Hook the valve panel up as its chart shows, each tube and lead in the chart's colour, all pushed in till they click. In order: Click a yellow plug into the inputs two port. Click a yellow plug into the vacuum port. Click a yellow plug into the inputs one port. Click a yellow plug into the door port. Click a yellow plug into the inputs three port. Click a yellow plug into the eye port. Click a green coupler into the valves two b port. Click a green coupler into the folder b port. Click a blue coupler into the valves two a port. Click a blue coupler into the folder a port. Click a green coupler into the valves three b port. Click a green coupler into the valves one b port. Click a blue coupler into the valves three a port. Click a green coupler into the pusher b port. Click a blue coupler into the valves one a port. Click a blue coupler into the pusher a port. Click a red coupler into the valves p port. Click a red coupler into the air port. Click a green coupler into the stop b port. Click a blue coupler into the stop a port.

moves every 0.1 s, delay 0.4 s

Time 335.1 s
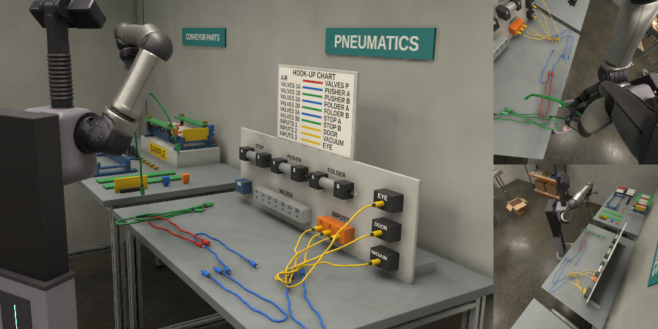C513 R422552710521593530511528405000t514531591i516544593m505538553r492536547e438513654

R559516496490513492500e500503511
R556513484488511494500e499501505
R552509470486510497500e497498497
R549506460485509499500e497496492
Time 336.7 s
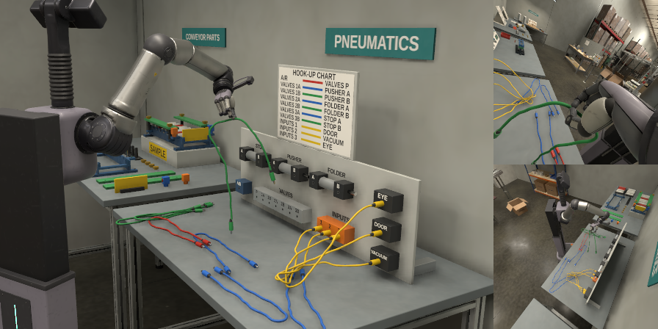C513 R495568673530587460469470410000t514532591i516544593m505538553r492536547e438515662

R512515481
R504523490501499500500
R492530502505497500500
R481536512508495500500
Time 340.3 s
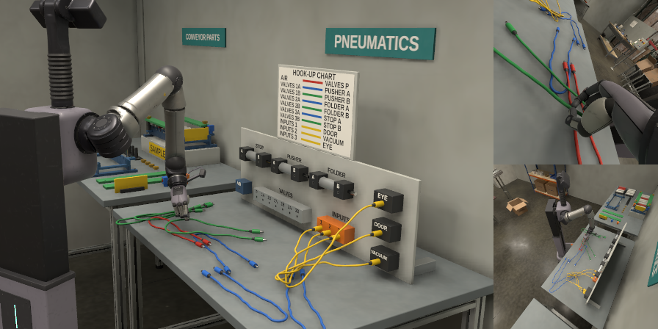C513 R454652688521598500499500400000t514532591i516544593m505538554r492536548e440539691

R499499500i500501500
hold
hold
hold
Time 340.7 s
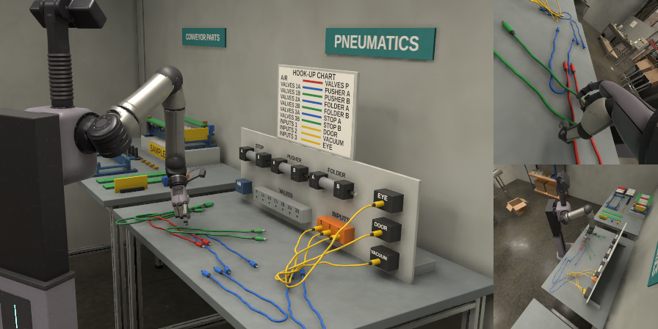C513 R454652688521598500499500400038t513506597i513576598m505537562r492534555e440539691

R499498500
hold
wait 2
R499499500
hold
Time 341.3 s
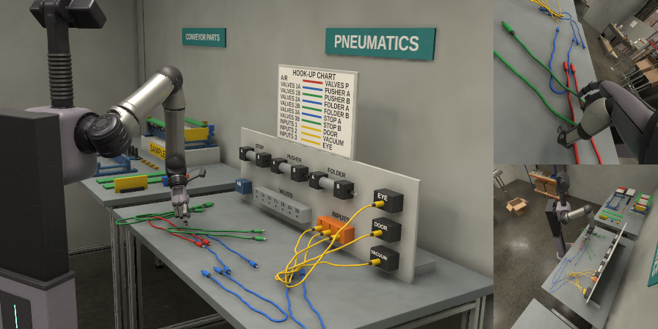C513 R454651688521598500499500400041t512503597i513576598m505537562r492534556e440538691

R499498500
hold
R499494499
R499488499
R499478500
R499470500t501503497i500495495
R502466500t502512493i501488493
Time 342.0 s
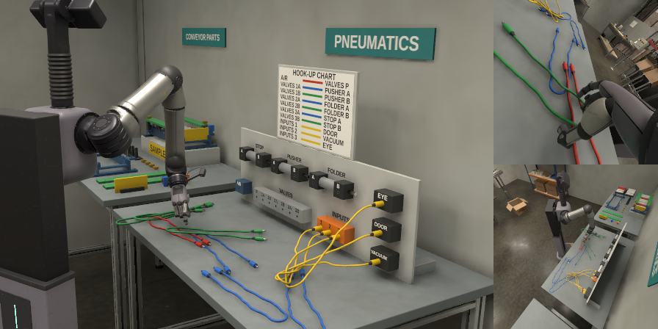C513 R454651688521598500499500400041t512503597i513576598m505537562r492534556e440538691

R507467500499500498500t501512494i501488494
R521475500499502496500t500509496i501490497
R535485500499503493500i500495500
R550495501500504491500t500502500i500497500
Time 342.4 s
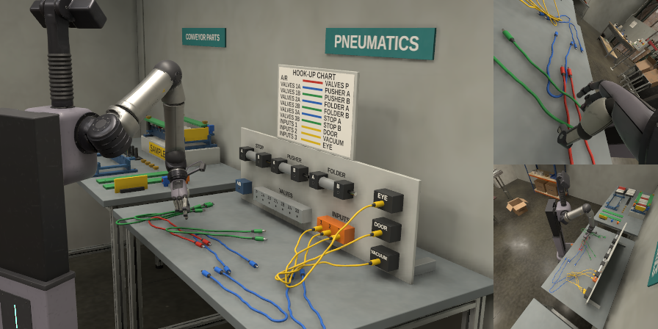C513 R454643688521598500499500400037t513505595i513572595m505537562r492534556e439531685

R560502501500505489500e511514506
R566505501499505488500t500502500i500499500e513520509
R567506501499506488500t500499500i500499500
R565509501499505488500t501503499i501495499m500500499r500500499
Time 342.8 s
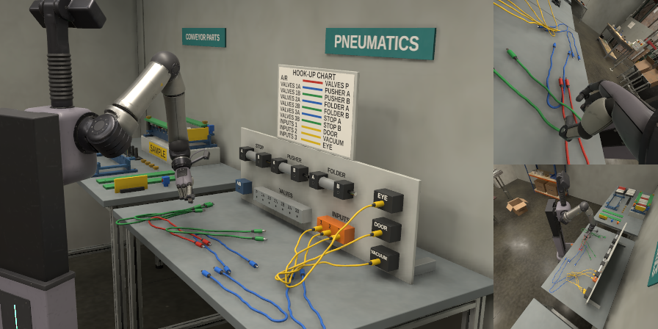C513 R462636688526597499497500400020t513516590i514561591m505537562r492534556e441528681

R561513501499505488500t501502500i500499500m500500501r500499500
R550521500499504489500t500504499i500497499m500500499r500500499
R537527500499503491500t500500501i500502500m500500501r500500501
R520527500499502494500t500499500
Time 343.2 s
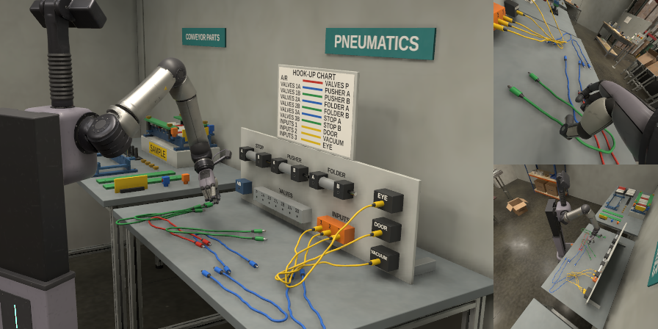C513 R488638688539592496489500401017t514518590i514558591m505537562r492534555e446536684

R509523501500501496500i500503501
R501514500
hold
Rr500500499
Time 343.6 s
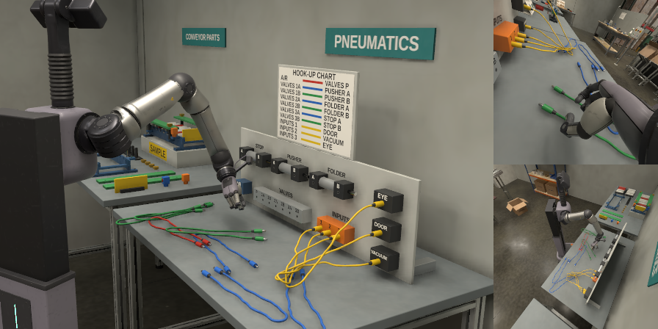C513 R503646688548587492485499401015t514520591i514558591m505537562r492534556e452548687

R499499500
hold
R500499500
R502502498500499500500
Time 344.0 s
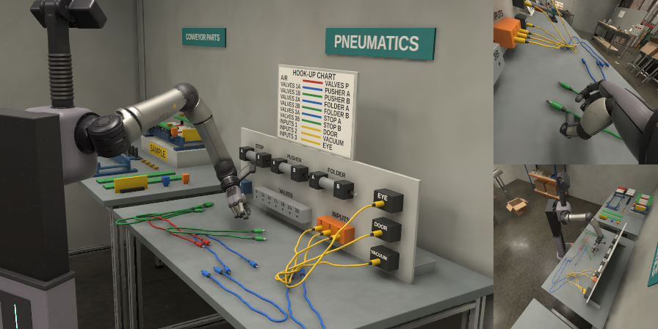C513 R503649688550586492485500401016t514519590i514560592m505537563r492534556e452552689

R506505495500498499500
R512510491500496499500
R517514489500495498500e504513501
R517517489500495498500
R513517491500495498500
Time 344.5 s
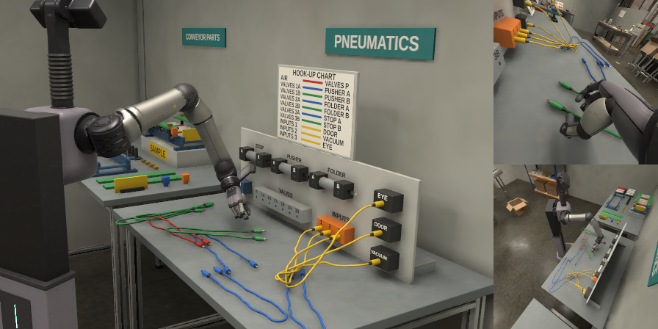C513 R504650688550586493485500401017t514519590i514560592m505537563r492534555e453552688

R507517495
R502516497
R500512499
R499508500
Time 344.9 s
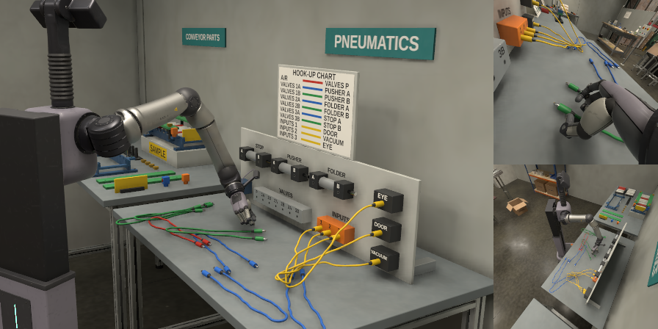C513 R510655685552586495490500400017t514519590i514560592m505537563r492534555e454557689

R499504500
hold
hold
Rt500504500i500496500
